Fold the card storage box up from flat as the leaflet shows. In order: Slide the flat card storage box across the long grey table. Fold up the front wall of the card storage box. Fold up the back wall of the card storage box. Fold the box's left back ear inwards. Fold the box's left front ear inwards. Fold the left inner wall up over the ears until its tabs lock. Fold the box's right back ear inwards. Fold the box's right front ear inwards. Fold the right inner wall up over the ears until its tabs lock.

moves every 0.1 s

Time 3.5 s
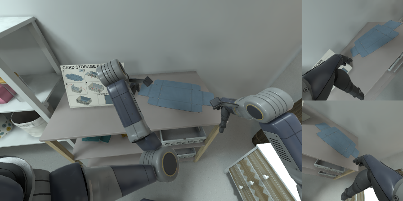C546 R570608331500600500517500598096t515488623i521606624m504606625r487607622l472604602e610602258 L479604358500600500483500402096t515512623i521394624m504394625r487393622l472396602e505600283

R499499499 L499500499
B502497502
B506489508
B512479515
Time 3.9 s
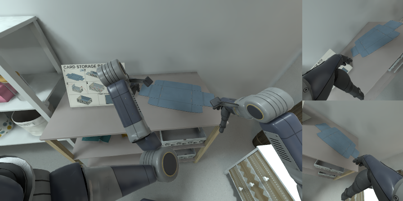C546 R571608332500600500517500598096t515488623i521606624m504606625r487607622l472604602e611602258 L480604358500600500483500402096t515512623i521394624m504394625r487393622l472396602e506600283

B518469522
B523460528
B527453532
B530449536
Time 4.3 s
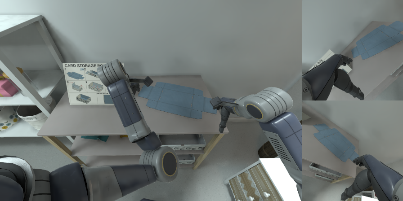C546 R571608332500600500517500598096t515488623i521606624m504606625r487607622l472604602e607602256 L479605358500600500483500402096t515512623i521394624m504394625r487393622l472396602e502600282

B532447538
L498499499 B532446538
B531448537
B529452535
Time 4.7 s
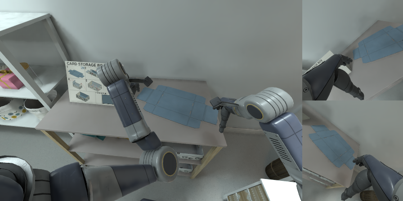C546 R570608331500600500517500598096t515488623i521606624m504606625r487607622l472604602e607602256 L479604358499600500483500402096t515512623i521394624m504394625r487393622l472396602e502600282

B526458530
B521465525
B515473519
B509483512
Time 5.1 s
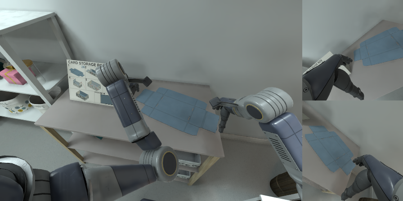C546 R570609331500600500517500599096t515488623i521606624m504606625r487607622l472604602e608602257 L478604357499600500483500402096t515512623i521394624m504394625r487393622l472396602e502600282

hold
hold
hold
hold
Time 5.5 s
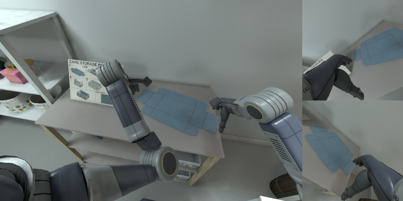C546 R570608331500600500517500599096t515488623i521606624m504606625r487607622l472604602e611602259 L479604358500600500483500401096t515512623i521394624m504394625r487393622l472396602e505600283

hold
hold
hold
hold
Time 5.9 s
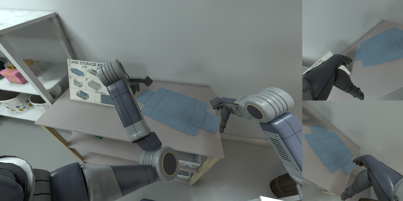C546 R570608331500600500517500598096t515488623i521606624m504606625r487607622l472604602e610602258 L479604358500600500483500402096t515512623i521394624m504394625r487393622l472396602e504600283

hold
hold
R499500499 L499500499
R500505499e500505500 L500505499e500505501
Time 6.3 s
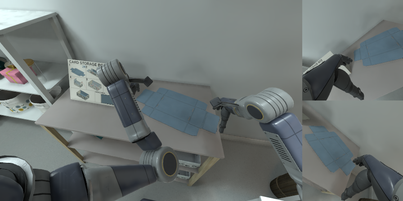C546 R571608331500600500517500598096t515488623i521606624m504606625r487607622l472604602e610602258 L479604358500600500483500402096t515512623i521394624m504394625r487393622l472396602e505600283

R499513499e500513501 L499513499e500513501
R499519499e499520501 L499520499e500520501
R499521500e499522501 L499522500e499522500
R499519500e500520501 L499519500e500520501
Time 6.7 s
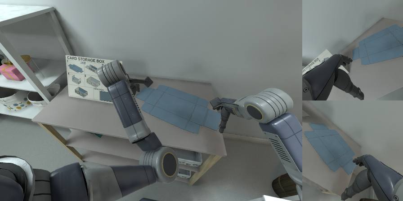C546 R571609331500600500517500598096t515488623i521606624m504606625r487607622l472604602e610601258 L479605358500600500483500402096t515512623i521394624m504394625r487393622l472396602e505599282

R498513499e501514502 L498513499e500514502
hold
R499500499
hold
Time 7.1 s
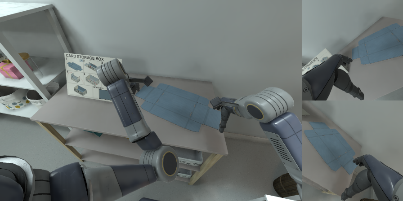C546 R571608331500600500517500598096t515488623i521606624m504606625r487607622l472604602e610602259 L479604358500600500483500402096t515512623i521394624m504394625r487393622l472396602e505600283

L499501499
hold
L499500499t501500500i500499500
Lt520488503i501493497m500496500r500499500
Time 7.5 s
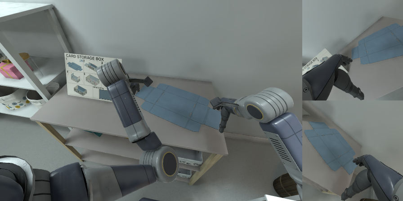C546 R571609331500600500517500598096t515488623i521606624m504606625r487607622l472604602e610602258 L479605358500600500483500402096t516512623i521394624m504394625r487393622l472396602e505600283

Lt550458495i502483492m500486497r499491497l499498499
Lt559428477i504468479m500466488r498484494l495492495
Lt535411458i505470478m500466485r496470483l491486489
Lt495421455m500471482l490485486
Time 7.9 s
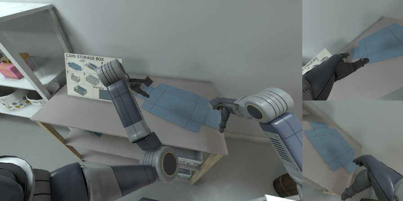C546 R571609331500600500517500598096t515488623i521606624m504606625r487607622l472604602e610602258 L479605358500600500483500402054t581431595i525365606m504359613r485369611l466386595e505600283

Lt478451471i502491491r497485488l493490490
Li501495495m500491491r499494494l497495494
Lt490493497i500496495r499495494
Rt501500500i500501500 Lr499495494l499498497
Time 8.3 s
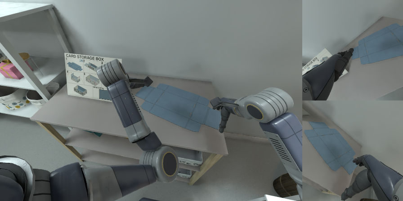C546 R571609331500600500517500598096t515488623i521606624m504606625r487607622l472604602e610602258 L479605358500600500483500402029t557397575i526360601m504347602r483358601l461380589e505600283

Rt520512503i501507497m500504500r500501500 Lt497499500i500500499
Rt550542495i502517492m500514497r499509497l499502499 Lt499499499i500497496r500498498
Rt559572477i504532479m500534488r498516493l495508495
Rt535589458i505530478m500534485r496530483l491514489 Li501495494
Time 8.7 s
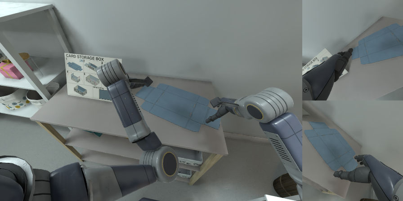C546 R571609331500600500517500598076t573538613i524627613m504631619r486619617l469609600e610602258 L479605358500600500483500402027t556396574i526360601m504347602r482355597l461380589e505600283

Rt495579455m501529482l490515486
Rt478549471i502509491r497520484l493510490
Ri501505494m500509491r498509490l497505494 Li500501500
Rt491507496
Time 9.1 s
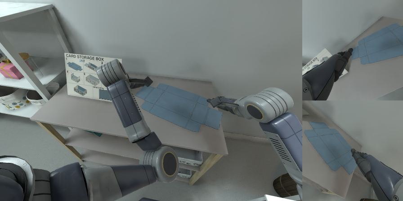C546 R571609331500600500517500598028t559602575i526639603m504652603r482643599l461620589e610602258 L479605358500600500483500402027t556396574i526361602m504347602r482355597l461380589e505600283

Rt495502499i500504496r500502497l499502497 Li500497496
R498498502501500501500
R496495510504501502500i500501499e494505506
R494491519507502503500t501500500i500501499e487511511
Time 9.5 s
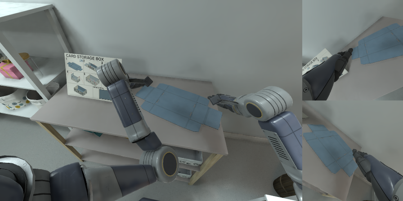C546 R570607335498600504518497598029t555603575i526641600m504654602r483644597l461620589e609603260 L479604358500600500483500402028t556396574i526359601m504347602r482355597l461380589e505600283

R492489528510502505500t501501500i500501499e481515513
R492488535512503506500e476518514
R493490538513505507500i500501499e470521515 Li500501500
R495495539513507507500i500501499e464524514 Li500497496
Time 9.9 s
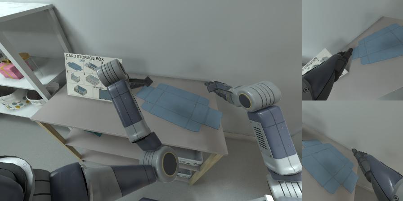C546 R567602352489597522525481595029t557603574i526642599m504654602r483644597l461620589e598610266 L479604358500600500483500402027t556396574i526361602m504347602r482355597l461380589e505600283

R498502538512508506500e459525510
R500513535509509505500i500501499e456525506
R501526530506509503500i500501499e455524500
R502539524503509500500e455523494
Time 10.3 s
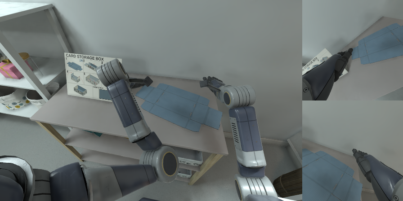C546 R567611367486593534539474588030t555604574i527643598m504654602r483645597l461620589e580621269 L479604358500600500483500402028t556396574i526359600m504347602r482355597l461380589e505600283

R503550516499508497500i500501499e457520489 Li500501500
R502558507496506495500e461518485 Li501497496
R501561499495505493500e467516481
R500560492494503491500e473513480
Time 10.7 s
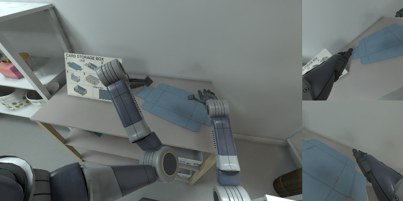C546 R569637370496596528544476586030t555604574i527644597m504654602r483645597l461620589e563629263 L479604358500600500483500402028t556396574i527360601m504347602r482355597l461380589e505600283

R500554488493501491500e478509481
R500546487494500492500e484507484 Li500501500
R500536488495500493500e489505487 Li500497496
R500524491497500495500e493503492
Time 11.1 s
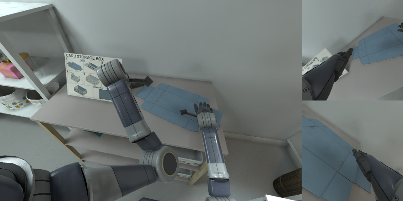C546 R569656364508598520542479588030t555604574i527644597m504654602r483645597l461620589e555632255 L479604358500600500483500402027t556396574i526361602m504347602r482355597l461380589e505600283

R500511495498499498500
hold
R500499499500500500500
Li500501500
Li500497496
hold
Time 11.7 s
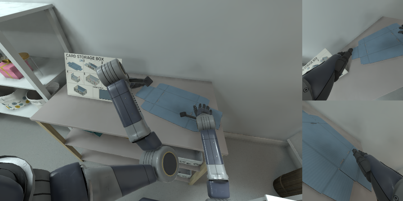C546 R569657364508598519541480589030t555604574i527644597m504654602r483645597l461620589e555632254 L479604358500600500483500402028t556396574i526360601m504347602r482355597l461380589e505600283

hold
R499499499
R499498498 Li500501500
Li501497497
hold
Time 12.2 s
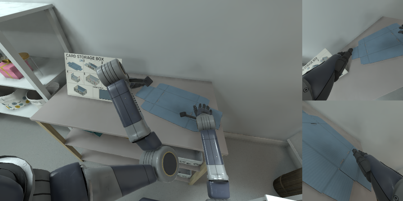C546 R569657363508598519541479589030t555604574i527644597m504654602r483645597l461620589e555632254 L479604358500600500483500402028t556396574i526360601m504347602r482355597l461380589e505600283

hold
L500499500i500500499
L501498504502501501500i500500499
L504495513505504502500e495502506
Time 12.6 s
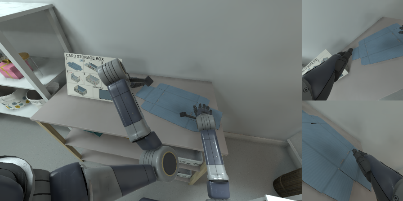C546 R569657363508598519541480589030t555604574i527644597m504654602r483645597l461620589e555632254 L480604360499600502481502402027t556396574i527360601m504347602r482355598l461380589e505600283

L509491524507507502500i500497496e490504511
L514489533510509503500e486506514
L518489540512511504500e482508516
L523491543513513504500e478509518
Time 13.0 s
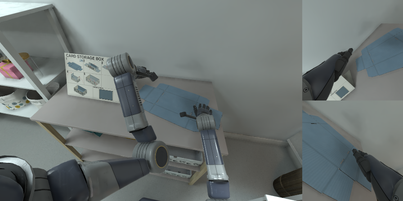C546 R569657363508598519541480589030t555604574i527644597m504654602r483645597l461620589e555632254 L487599376495598518466515407028t556396574i526360601m504347602r482355598l461380589e499602289

L528496545513515503500e474510519
L531505544512516502500e470512519
L531517540509516501500e467512518
L528529535506514500500e465512516
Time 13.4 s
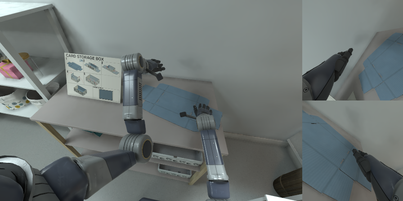C546 R569657363508598519541480589030t555604574i527644597m504654602r483645597l461620589e555632254 L501604396497595533444526421028t556396574i526360601m504347602r482355598l461380589e486606297

L521542529502512498500e463512513
L513552523499509496500e463511510
L503559517497506495500e464510507
L494563511495503495500e466509505
